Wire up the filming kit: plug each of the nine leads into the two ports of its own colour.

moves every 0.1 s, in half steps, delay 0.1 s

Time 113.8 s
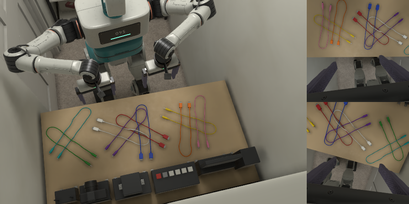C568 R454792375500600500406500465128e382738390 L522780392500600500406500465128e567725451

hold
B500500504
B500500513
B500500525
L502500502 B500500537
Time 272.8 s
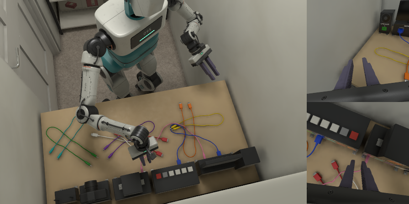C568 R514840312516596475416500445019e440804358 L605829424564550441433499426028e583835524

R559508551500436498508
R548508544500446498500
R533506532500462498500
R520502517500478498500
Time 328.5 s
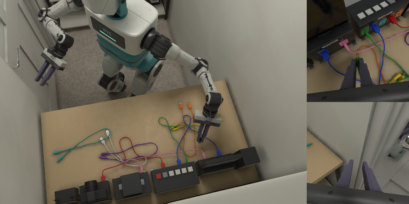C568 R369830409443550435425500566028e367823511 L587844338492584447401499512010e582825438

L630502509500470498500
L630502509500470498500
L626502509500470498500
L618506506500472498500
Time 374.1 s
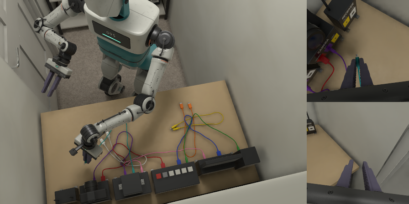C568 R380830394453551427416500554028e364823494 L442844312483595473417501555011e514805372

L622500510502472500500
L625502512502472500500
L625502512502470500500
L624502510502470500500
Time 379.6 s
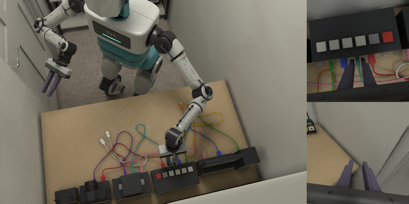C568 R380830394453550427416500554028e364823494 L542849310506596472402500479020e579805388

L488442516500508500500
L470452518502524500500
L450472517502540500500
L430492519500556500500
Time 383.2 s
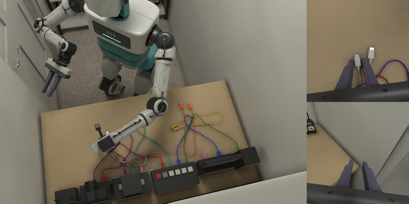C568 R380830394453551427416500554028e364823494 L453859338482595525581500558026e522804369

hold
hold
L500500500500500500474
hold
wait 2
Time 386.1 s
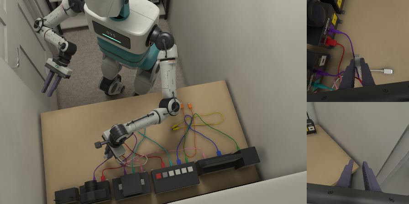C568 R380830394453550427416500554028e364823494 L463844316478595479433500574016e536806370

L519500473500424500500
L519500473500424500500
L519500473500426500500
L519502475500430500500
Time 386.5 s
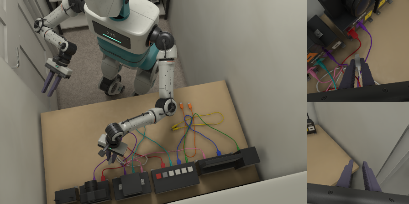C568 R380830394453550427416500554028e364823494 L468844311492595471404500526016e530806370

L519506475500434500500
L517522474500450500500
L514536470498468500500
L510532470498484500500
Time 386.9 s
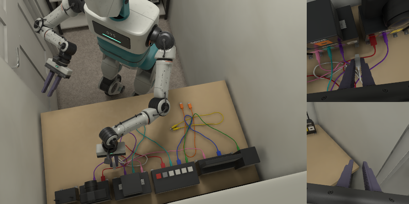C568 R380830394453550427416500554028e364823494 L471847305505596471401500483016e523806370

L506518473500494500500
L504506483
hold
hold
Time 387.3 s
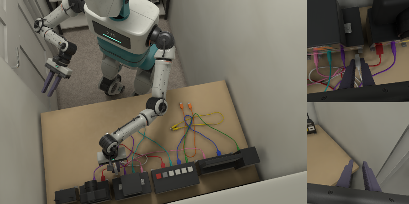C568 R380830394453550427416500554028e364823494 L473851300506595471402500478016e522805370

L500500500
hold
L500500498
L501500494
L503500490
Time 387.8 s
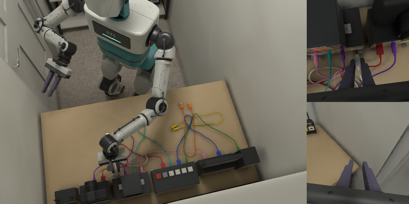C568 R380830394453550427416500554028e364823494 L473851300506595471402500478016e521805370

L502498488
L502498486
L504500483
L504500483
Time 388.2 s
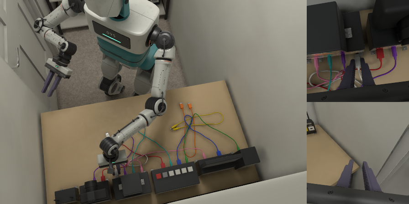C568 R380830394453550427416500554028e364823494 L474851297506595471402500478016e520803369

L504498485
L504500483498500498500
L503500479
L505500475496500501500
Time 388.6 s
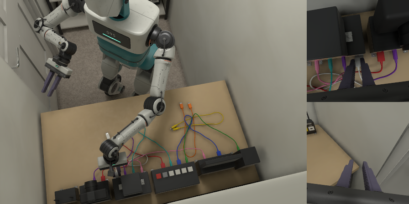C568 R380829394453550427416500554028e364823494 L474851295507596472402501478016e518801369

L506500471
L506500471
L505500475
hold
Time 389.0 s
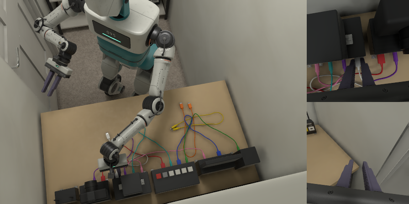C568 R380829394453550427416500554028e364823494 L474851294507596473402501479016e517799368

hold
L504500483
L501500492
L500502498
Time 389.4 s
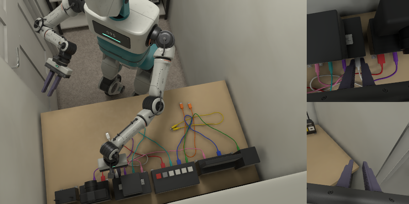C568 R380830394453550427416500554028e364823494 L474851294507596472402500478016e518800369

L500502502
Le510500499
L498500502
hold
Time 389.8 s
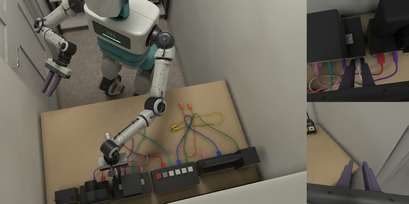C568 R380830393453550427416500554028e364823494 L474851294507595470402500478016e520801369

hold
L498500502502500500510
L498500502502500500509
hold
hold
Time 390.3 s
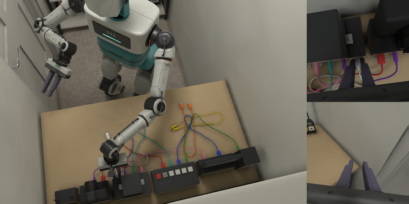C568 R380830394453551427416500554028e364823494 L474851294507595470402500478026e519801369

L500500502
hold
L500496500
L500486502
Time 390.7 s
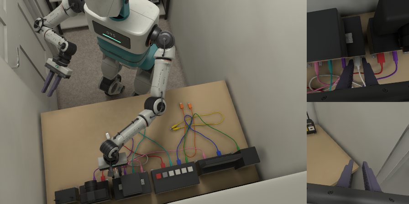C568 R380830394453550427416500554028e364823494 L474851294507595471402500478025e519801369

L497470508
L494448515498502500500
L484442528496512501500
L472454544494524499500
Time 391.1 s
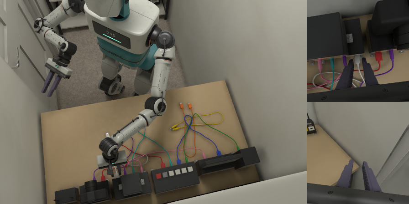C568 R380830394453550427416500554028e364823494 L473842297506595469402500480025e521799368

L456472562490538497500
L442484578486552500500
L431490590486560502500
L426490595484562504500e526526511
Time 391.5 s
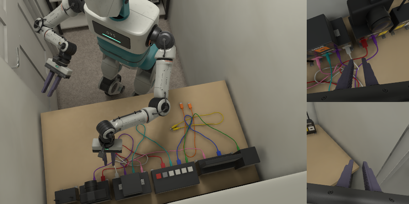C568 R380830394453551427416500554028e364823494 L462836312495592460401500513025e527807370

L424488595485562506500
L422490597487564508500
L428490592487558508500
L438492581489550510500
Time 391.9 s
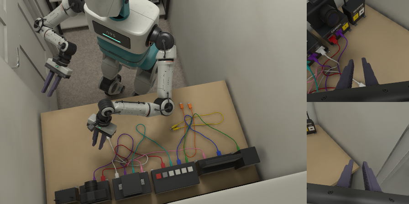C568 R380830394453550427416500554028e364823494 L446834333471586457417500556025e531811373

L455494558493538507500
L474498534499522504500
L488498514500510502500
L495498505
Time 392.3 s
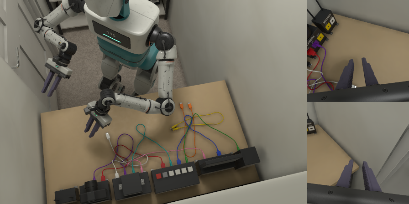C568 R380830394453551427416500554028e364823494 L437833344458582462433500574025e532813374

hold
hold
hold
Re512514502
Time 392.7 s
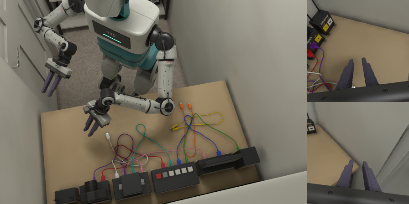C568 R380830394453550427416500554028e364823494 L437832344458582462433500575025e531813374

Re533538506
Re552554509
Re562558508
Re570556507
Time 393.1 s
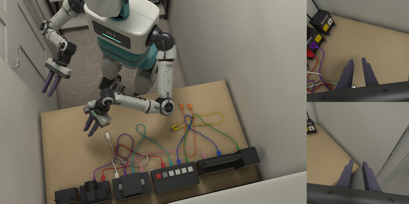C568 R380830394454551427416500554028e374833496 L437832344458582462433500574025e531813374

Re575554504
Re579550502
Re584546497
Re588540494
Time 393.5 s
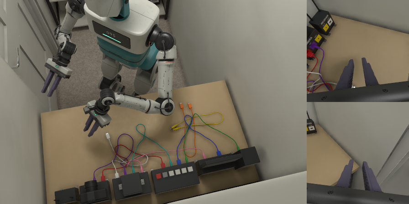C568 R380830394454551427416500554028e391844496 L437832344458582462433500574025e531813374

Re564524496
hold
hold
hold
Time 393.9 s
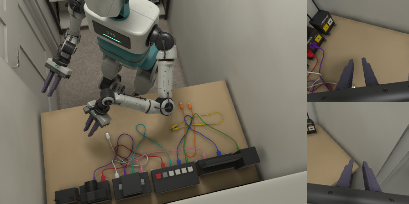C568 R380830394453551427416500554028e399847496 L437832344458582462433500574025e531813374

hold
B500500502
B500500509
B500500519
B500500530
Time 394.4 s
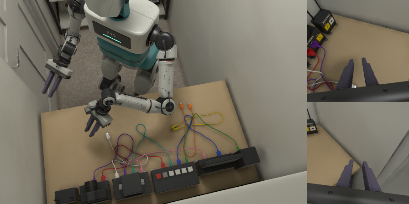C568 R382830391455551426414500552028e399847493 L441832343459582461431500573025e534813375

R502500498 L502500498 B500500540
L504500497 B500500549
B500500558
R502500500 B500500565
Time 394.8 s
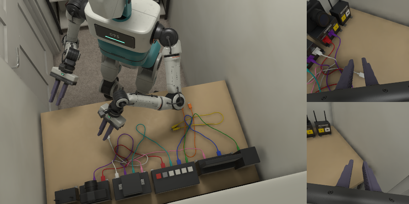C568 R397830377466550420408500539028e398847481 L462832338465582455421500562025e550813384

B500500570
B500500574
B500500577
L502500502500498500500 B500500578
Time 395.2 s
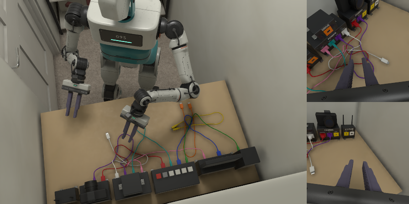C568 R422830360485551415401500517028e400847462 L494832336476582449410500543025e569813401

B500500578
L500500500 B500500576
B500500573
B500500568
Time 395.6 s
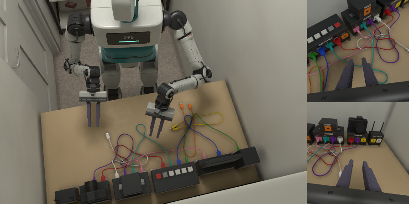C568 R452830349505551414400500494028e406847443 L527832343489582444402500520025e585813423

B500500562
B500500554
B500500546
L498500498 B500500537
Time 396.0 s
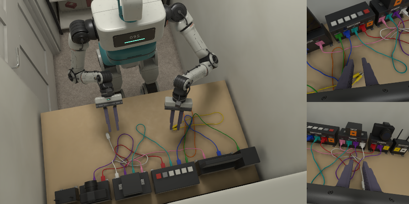C568 R474830346520551416403500477028e414847430 L550832353498582443400500503025e594813441

R498500500 B500500527
B500500516
R498500500 L498500498500502500500
R498500500
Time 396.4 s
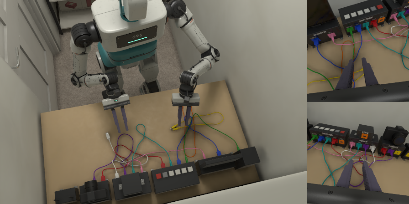C568 R482830345525550417404500472028e417847426 L557832356501582443400500498025e595813447

hold
hold
hold
R500500500500496500500
R500502500502488502500
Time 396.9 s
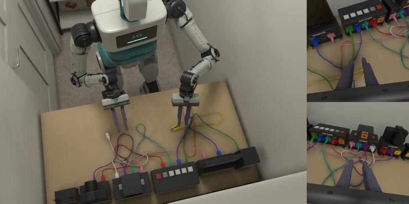C568 R481830345525550417404500471028e416847427 L556832356501582443400500498025e595813447

R500506500506474503500
R500508500508456503500
R500508502509444505500e413464485
R499510506509436507500e414452477
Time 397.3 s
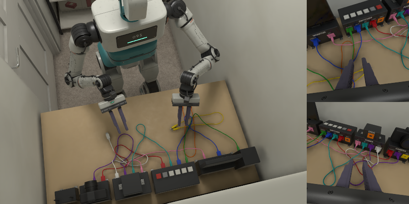C568 R481831345543555428414499448028e402842424 L556832356501582443400500498025e595813447

R499510508511430509500e417440465
R497508508511428511500e431436453
R495506511508428511500e456440445
R494508513508426511500e482450440
